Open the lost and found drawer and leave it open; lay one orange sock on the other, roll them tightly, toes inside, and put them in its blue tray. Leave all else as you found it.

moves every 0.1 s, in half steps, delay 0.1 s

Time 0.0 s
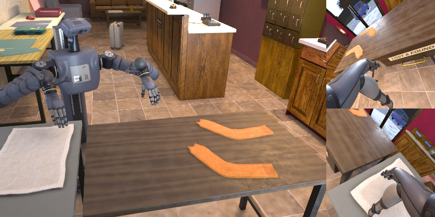C527 R373670543500600500559500419096t515488623i521606624m504606625r487607622l472604602e285657569 L477673616500600500441500581096t515512623i521394624m504394625r487393622l472396602e481664704

hold
R500498500 L500498500
R500492500e500492500 L500492500e500492500
R500484500e500484500 L500484500e500484500
R500476500e500476500 L500476500e500476500
R500470500e500468500 L500470500e500470500
R500462500e500462500 L500462500e500462500
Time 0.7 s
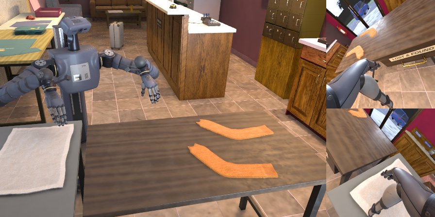C527 R373667543500600500559500419096t515488623i521606624m504606625r487607622l472604602e285654569 L477670616500600500441500581096t515512623i521394624m504394625r487393622l472396602e481661704

R500454500e502458499 L500454500e500458500
R499448503e503454498 L498448501e501454497
R499452503e502456499 L498452501e501456497
R500458500e500460500 L500458500e500460500
R500458500e500458500 L500458500e500458500
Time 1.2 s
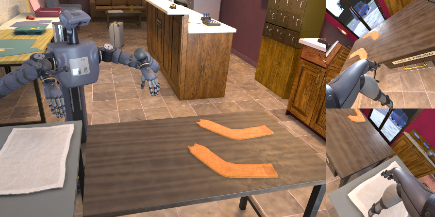C527 R372655543500600500559500419096t515488623i521606624m504606625r487607622l472604602e286642568 L477658616500600500441500581096t515512623i521394624m504394625r487393622l472396602e481650703

R500456500e500458500 L500458500e500458500
R500456500e500458500 L500456500e500458500
R500458500e500458500 L500456500e500458500
R500460500e498458501 L500458500e501458502
R500462500e498460501 L500462500e499460503
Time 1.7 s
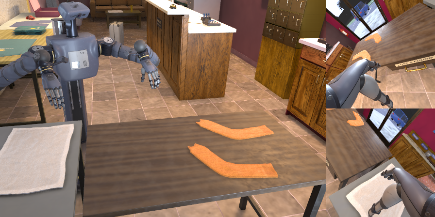C527 R373643543500600500559500419096t515488623i521606624m504606625r487607622l472604602e286631568 L477646616500600500441500581096t515512623i521394624m504394625r487393622l472396602e481639703

R500454500e500456500 L500456500e500456500
R500454500e500456500 L498456501e500456500
R500458500e500458500 L498458501e500458500
R500458500e500458500 L500458500e500458500
R500458500e500458500 L502456499e500458500
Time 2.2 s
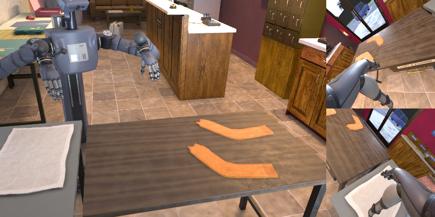C527 R373632543500600500559500419096t515488623i521606624m504606625r487607622l472604602e286620568 L477635616500600500441500581096t515512623i521394624m504394625r487393622l472396602e481627703

R498456501e500456500 L500456500e500456500
R498458501e498458501 L498458501e501458502
R500458500e500458500 L501460502e501460502
R500462500e500462500 L501460502e500462500
R500462500e500462500 L500462500e500462500
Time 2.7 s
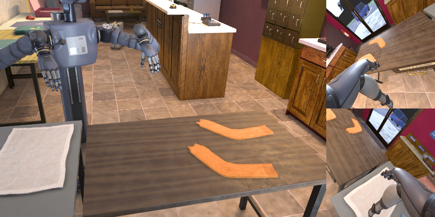C527 R372620543500600500559500419096t515488623i521606624m504606625r487607622l472604602e286608568 L477624616500600500441500581096t515512623i521394624m504394625r487393622l472396602e481616703

R501462502e500462500 L499462498e500462500
R500462500e500462500 L500462500e500462500
R500460500e500462500 L500460500e500462500
R500462500e498462501 L500462500e498462501
R500460500e498458501 L500460500e498458501
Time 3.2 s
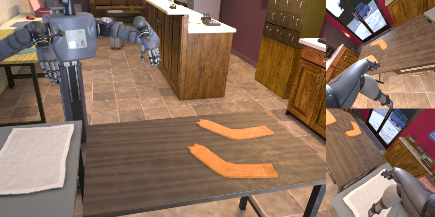C527 R373610543500600500559500419096t515488623i521606624m504606625r487607622l472604602e286598568 L477613616500600500441500581096t515512623i521394624m504394625r487393622l472396602e481606703

R500454500e500454500 L498454501e500454500
R498454501e500456500 L498454501e501454502
R499456503e500458500 L500456500e500456500
R500458500e500456500 L500458500e500458500
R500458500e500458500 L500458500e500458500
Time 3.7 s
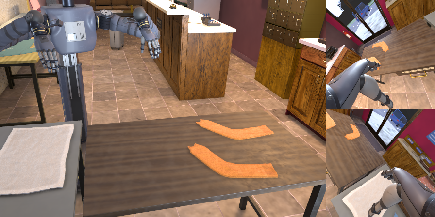C527 R372599543500600500559500419096t515488623i521606624m504606625r487607622l472604602e286587568 L477602616500600500441500581096t515512623i521394624m504394625r487393622l472396602e481594703

R500462500e498460501 L500462500e499460503
R500466500e497460502 L501466502e499460506
R500474500e497466502 L501474502e499468506
R500482500e498478501 L500482500e500482504
R500490500 L500490500e501490502
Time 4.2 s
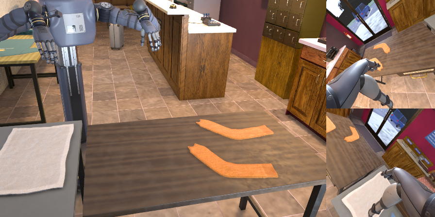C527 R372589543500600500559500419096t515488623i521606624m504606625r487607622l472604602e285576569 L477592616500600500441500581096t515512623i521394624m504394625r487393622l472396602e481584704

Le501494497
hold
hold
hold
E493506
E472524
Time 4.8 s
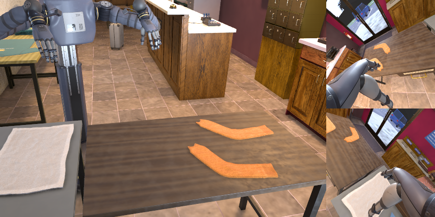C527 R372588543500600500559500419096t515488623i521606624m504606625r487607622l472604602e285575569 L477591616500600500441500581096t515512623i521394624m504394625r487393622l472396602e481582704

E444548
E424566
E424566
E446547
hold
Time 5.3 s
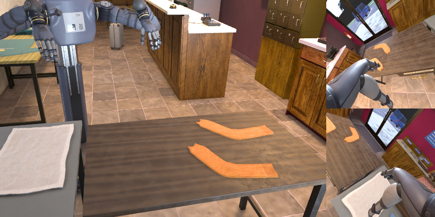C527 R373588543500600500559500419096t515488623i521606624m504606625r487607622l472604602e285575569 L477591616500600500441500581096t515512623i521394624m504394625r487393622l472396602e481582704

hold
hold
hold
hold
hold
L492520497498502499500t500497501i500503501m500503500r500503500l500502501
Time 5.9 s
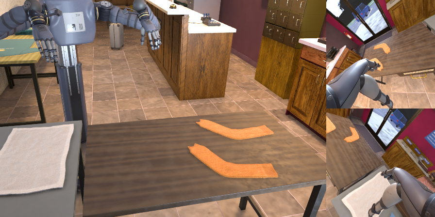C527 R373588543500600500559500419096t515488623i521606624m504606625r487607622l472604602e285575569 L477591616500600500441500581096t515512623i521394624m504394625r487393622l472396602e481582704

L486546492496506499500t500489501i500511501m500512500r500512500l500509504
L478576489492510497500t500488501i500511501m500512500r500512500
L472596487491512496500t500488500i500512500m500512500r500512500l500505503
L467606483489514494500t500495501i500502500m500501500r500505500l500504502
L467606483489514494500t500480500i500510501m500506500r500504500l501505502
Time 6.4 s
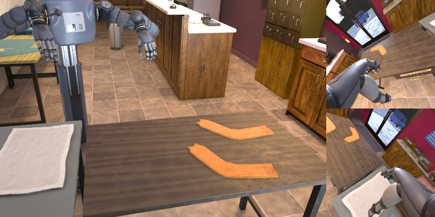C527 R373588543500600500559500419096t515488623i521606624m504606625r487607622l472604602e285575569 L472609613502600494447506585075t515498624i521408626m504408625r488408622l472404606e479590708

L467606483491514496500t500495500i500502500m500501500
L467606483490514497500t501483499i500509500m500506500
L467606483488514496500t500509499i500498499m500501500
L467606483489514494500e474542518
L469606485489514494500
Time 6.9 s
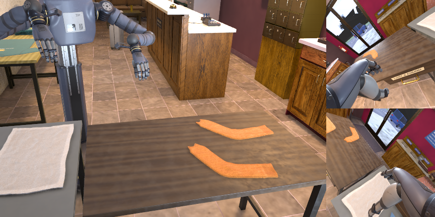C527 R373588543500600500559500419096t515488623i521606624m504606625r487607622l472604602e285575569 L463637608505599484459516590060t515488625i521414626m504412625r488410622l473409608e472603715

L470606483489514494500i500498500
L469608482491514496500t500501500
L467606483491514496500
L471602486488514496500
L472594487490512497500
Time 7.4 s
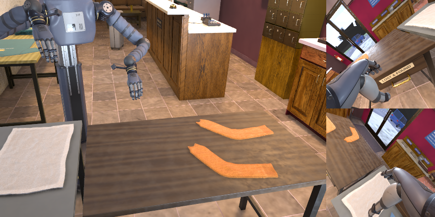C527 R373588543500600500559500419096t515488623i521606624m504606625r487607622l472604602e285575569 L455665603507597475472526593070t515496624i521411625m504411625r488410622l473409608e463616716

L480570490492508497500
L486544492495506496500
L495520496
hold
hold
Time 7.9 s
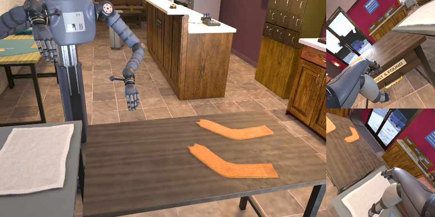C527 R372588543500600500559500419096t515488623i521606624m504606625r487607622l472604602e285575569 L451679601507595470479531593070t515496624i521411625m504411625r488410622l473409608e456623715

hold
hold
Rt500504501i500496501m500496500r500496500l500497502 L501512496
Rt500512501i500488501m500488500r500488500l500491505 L503528490
Rt500510501i500487501m500488500r500488500 L503546482e488512476
Rt500512500i500489500m500488500r500489500l501491504 L505556479
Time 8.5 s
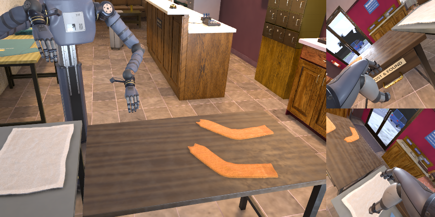C527 R372588543500600500559500419087t515496624i521597626m504598625r488598622l472599605e285575569 L452683599507595470479531593070t515496624i521411625m504411625r488410622l473409608e455624714

Rt500512500i500489500m500488500r500488500l501490503 L505560476
Rt500512500i500489500m500488500r500488500l501490502 L505562476
Rt500512500i500489500m500488500r500488500l500488501 L505562476
Rt500505500i500499500m500499500r500495500l500495500 L505562476
Rt501518498i500492499m500496499r500495500l500495500 L507560478
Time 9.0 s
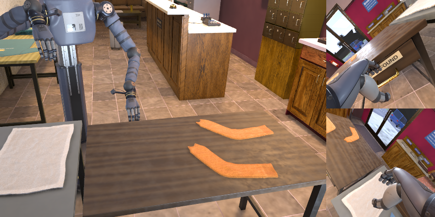C527 R372588543500600500559500419052t515513624i521580626m504580625r488580622l473582609e285575569 L453700593507595470479531593070t515496624i521411625m504411625r488410622l473409608e448629705

Rt500503500i500497500m500496500 L505560479
Rt500504500i500496500m500497500 L505558484
Rt499495500m500498500 L503554490
Rt500497500m500499500 L502550494
L501546498
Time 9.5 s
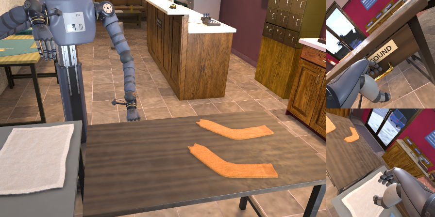C527 R372588543500600500559500419043t515519624i521576625m504577625r488577622l473579609e285575569 L454715588507595470479531593070t515496624i521411625m504411625r488410622l473409608e438633692

L497532508
L496518519
L491508536
L489504552l499498500
L486506577l499499500
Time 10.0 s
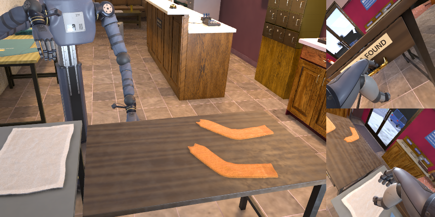C527 R373588543500600500559500419044t515518624i521576625m504577625r488577622l473579609e285575569 L453721592507595469479531593072t515496624i521406625m504410625r487407622l472406607e432635690

L480504595i500507501r500504500l499501501
L479504603i500509501l500504502
L479504603i500510501r500506500l501506502
L477504602i500511501l501507502
L477506602i500511501r500506500l501506502
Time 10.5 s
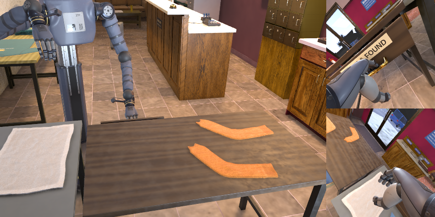C527 R372588543500600500559500419044t515518624i521576625m504577625r488577622l473579609e285575569 L448721613507595470479531593072t515496624i521407625m504410625r487408621l472407608e431638714

L476506604
L476508604i500509500r501504500
L476508604
L476508604l500503501
L476508604r500503500
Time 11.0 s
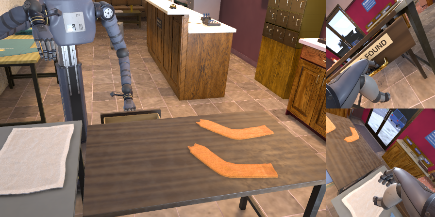C527 R372588543500600500559500419044t515518624i521576625m504577625r488577622l473579609e285575569 L443720637508595469479532593070t515496624i521411625m504411625r488411621l473409609e424637736

L476506599l499503501
L479506589i499507501
L481508576r500502500
L485506561
L489504549l499502501
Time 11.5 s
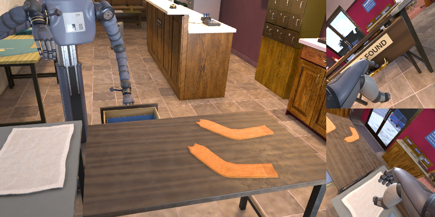C527 R372588543500600500559500419044t515518624i521576625m504577625r488577622l473579609e285575569 L438720657508595469479532592070t515496624i521411625m504411625r488411622l473409609e416632752

L491490533r500501500
L495468521t500495500i500503500m500504500l500501500
L498438513t500487500i500500499m500512500r500501500l501500500
L496416512i500499500m500500499r500501500l500498499
L495400504499498502500t500489500m500496500r500498500
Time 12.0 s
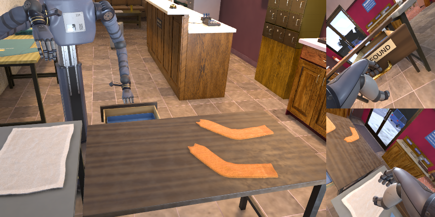C527 R373588543500600500559500419044t515518624i521576625m504577625r488577622l473579609e285575569 L437712663507595470479530593058t515488624i521412625m504417626r488412622l473412609e416627761

L498396493503496502500t500498500i500506500m500502500r500501500e544454538
L497398473508490503500t501486497i500515499m500510499r500502500l499498500e554466515
L496404455512484504500t500498500i500505500m500507500r500508500l499504500e552488491
L497406440515480506500t500499500i500508500m500506500r500512500l500509500e542512466
L496408435517480507500m500504500r500512500l500510500e532532447
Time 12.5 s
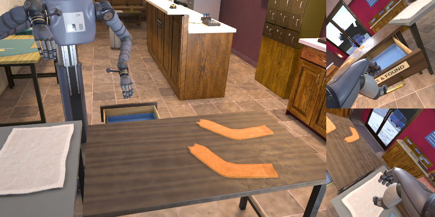C527 R373588543500600500559500419044t515518624i521576625m504577625r488577622l473579609e285575569 L436685657507597477469524592041t516476623i521419625m504421625r488416622l473415610e427618767

L496412435517480507500i500505500m500505500r500505500l500508499e519546430
L495420439515480506500t500502500i500502500m500502500r500505500l500503499e509552417
L496440455512486504500t501485497i500508499m500504499r500503500l500502500
L497462473510492503500t500500501i500503500m500502500
L500484490506496502500t500492499i500505500m500503500
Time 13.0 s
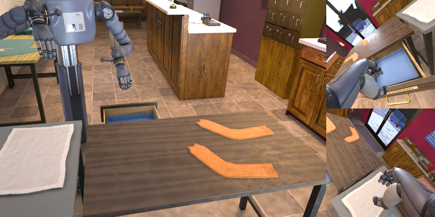C527 R373588543500600500559500419044t515518624i521576625m504577625r488577622l473579609e285575569 L435665642504599491454510588030t516473623i521429625m504427625r488427622l473424609e432628750

L500494497t499507502i500498501m500500501
hold
Lt500506501i500498500
hold
B500500506
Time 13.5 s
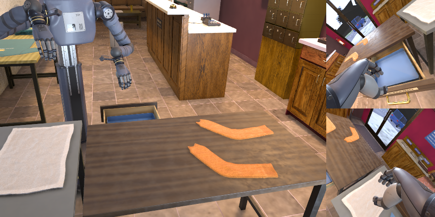C527 R373588543500600500559500419044t515518624i521576625m504577625r488577622l473579609e285575569 L435664641504600492453508588035t515478625i521428626m504427625r488427622l473425609e432630746

B500500517
B500500531
R503500502 L503500502 B500500542
R506500502 B500500552
B500500561
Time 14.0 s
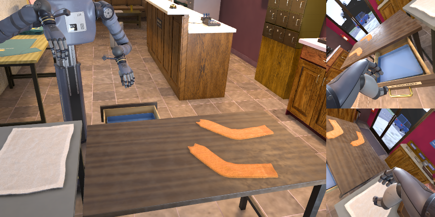C527 R387588547500600500567500426044t515518624i521576625m504577625r488577622l473579609e295575564 L439664651505600493445508583036t515479625i521428625m504427625r488427622l473425609e428630753

L500500503 B500500569
R501498501 L500500503500498500500 B500500574
B500500577
B500500579
B500500579
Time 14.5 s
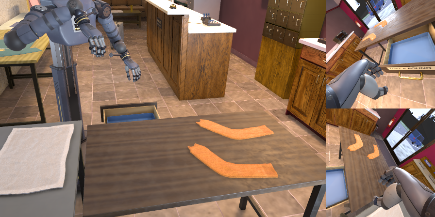C527 R425588563500600500584500446044t515518624i521576625m504577625r488577622l473579609e330575556 L448664677506600494424508565036t515479625i521428625m504427625r488427622l473425609e410630772

B500500577
B500500572
B500500565
B500500557
R497500499 B500500548
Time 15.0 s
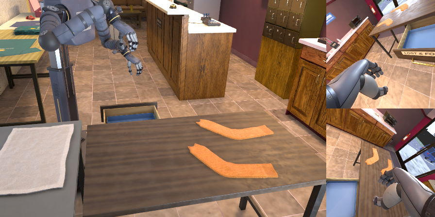C527 R456588589500600500595500470044t515518624i521576625m504577625r488577622l473579609e368575557 L448664705507600496410508542036t515479625i521428625m504427625r488427622l473425609e386630786

L499500498 B500500537
B500500525
R497500497 B500500513
L500500498500502500500 B503500506
B511500508
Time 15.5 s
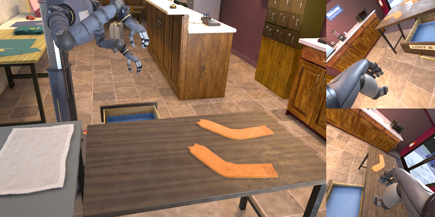C527 R466588600500600500598500480044t515517624i521576625m504577625r488577622l473579609e385575560 L447664715508600497406508533036t515479625i521428625m504427625r488427622l473425609e374630791

L502500498 B523500517
B534501526
Ri500501500 B544501534
R511504502 L507504503 B552502539
B559502544
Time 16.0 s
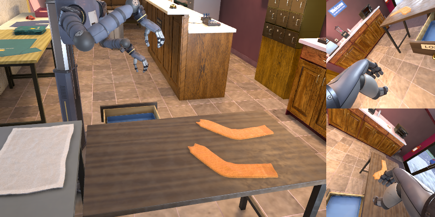C527 R490588608500600500599500488044t515517624i521576625m504576625r488577622l473579609e407575561 L460664720508600497404509526036t515479625i521428625m504427625r488427622l473425609e381630790

B564503548
R502500502 B567503550
L502500502500498500500 B568503551
B567503549
B563503547
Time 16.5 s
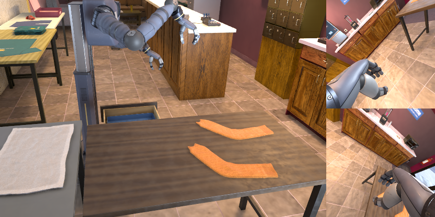C527 R538588632500600500600500507044t515517624i521577625m504576625r488577622l473579609e464575570 L488664737508600499401508507036t515479625i521428625m504427625r488427622l473425609e397630791

B558503543
B551502538
B542502531
B532501523
L496498497 B521501515
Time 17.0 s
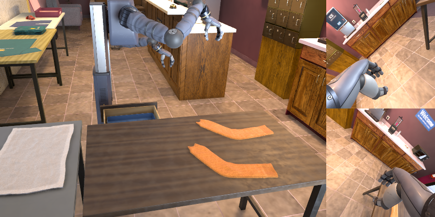C527 R573588657500600500598500521044t515517624i521577625m504577625r488577622l473579609e511575586 L508664754508600500401508492036t515479625i521428625m504427625r488427622l473425609e410630794

R491496494 L497498497500502498500 B510501506
B504501499
R493496496 B506500491
B512500482
B519500473
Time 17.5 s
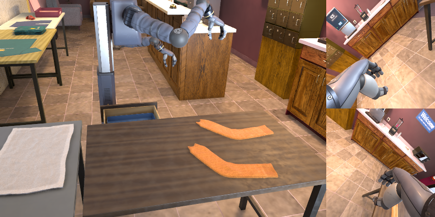C527 R576587658500600500598500521044t515517624i521577625m504576625r488577622l473579609e519575589 L512663755509600500401509493036t515479625i521428625m504427625r488427622l473425609e415630795

R510506500 B524500464
L504502499 B530499456
R499500496 B534499448
L501498496 B539498442
B543498435
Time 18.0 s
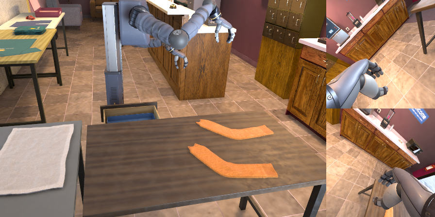C527 R585588639500600500600500507044t515517624i521577625m504577625r488577622l473579609e517575580 L535664744509600499401509507036t515479625i521428625m504427625r488427622l473425609e442630798

B547497429
R504502498 B550496425
B554496421
B556496420
L500500498 B557495417
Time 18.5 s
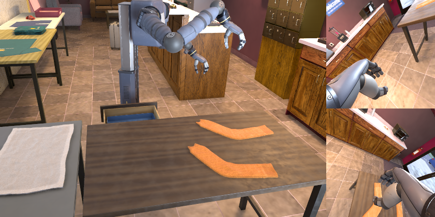C527 R591588602500600500598500480044t515517624i521577625m504577625r488577622l473579609e510575564 L571664717508600497406509533036t515479625i521428625m504427625r488427622l473425609e493630794

R500502498 B558495414
B559495415
B560495416
B559495416
B557495419
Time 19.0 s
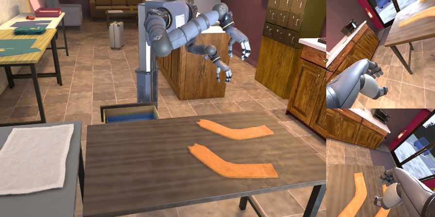C527 R585588558500600500587500451044t515517624i521577625m504577625r488577622l473579609e497575547 L602664673507600494421509561036t515479625i521428625m504427625r488427622l473425609e552630771

B555495422
B554495426
B551496430
B547496436
B543497440
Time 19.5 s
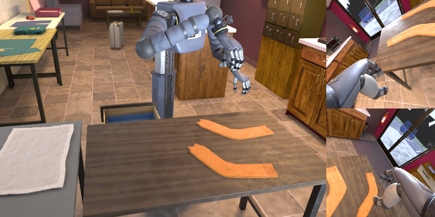C527 R569588521500600500570500428044t515517624i521577625m504577625r488577622l473579609e480575536 L618664627505600493442509581036t515479625i521428625m504427625r488427622l473425609e598630734

B539497446
B534497453
R500498503 B529498460
B524498469
L499500504 B519498476
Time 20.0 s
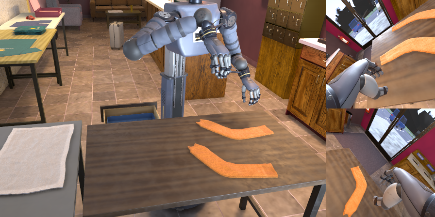C527 R553588501500600500555500416044t515517624i521577625m504577625r488577622l473579609e467575531 L620664595504600492458509590036t515479625i521428625m504427625r488427622l473425609e622630702

B513499482
R501498503 L500498504 B507499491
L501498503 B505499496
B514499498
B530499499
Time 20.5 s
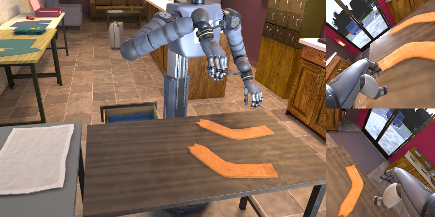C527 R549588496500600500551500414044t515517624i521577625m504577625r488577622l473579609e465575529 L621664587503600491462509592036t515479625i521428625m504427625r488427622l473425609e628630692

B545499504
B551500507
B550500508
B542500508
B529500507
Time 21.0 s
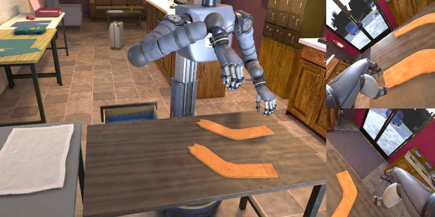C527 R560589473500600501550501414044t515517624i521577625m504576625r488577622l473579609e474575511 L633664565503600492463508592036t515479625i521428625m504427625r488427622l473425609e640630672

hold
hold
hold
hold
hold
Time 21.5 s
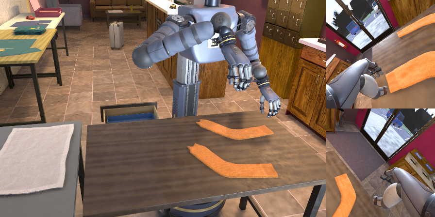C527 R564588471500600500552500414044t515517624i521577625m504576625r488577622l473579609e480575504 L635664563503600491461509592036t515479625i521428625m504427625r488427622l473425609e643630668

hold
hold
hold
hold
hold
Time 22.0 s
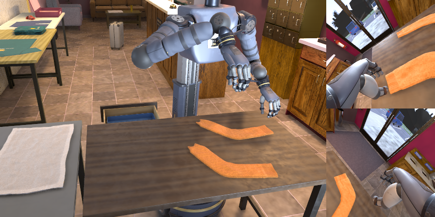C527 R564588471500600500551500414044t515517624i521577625m504576625r488577622l473579609e480575504 L635664563503600492462509592036t515479625i521428625m504427625r488427622l473425609e643630667

hold
R501502498
R504506505501500498500
R510512511505498496500
R519522516509496493500
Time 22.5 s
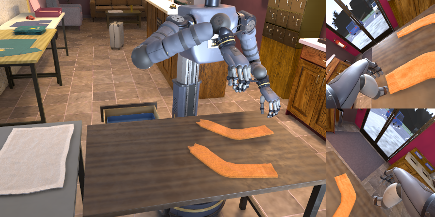C527 R564589471501600501551500414044t515517624i521577625m504576625r488577622l473579609e479575504 L635664562503600492462509592036t515479625i521428625m504427625r488427622l473425609e643630667

R525532520510496492500
R533540527513496489500
R537546536518496485500
R541554545522496483500
R544560554526496480500
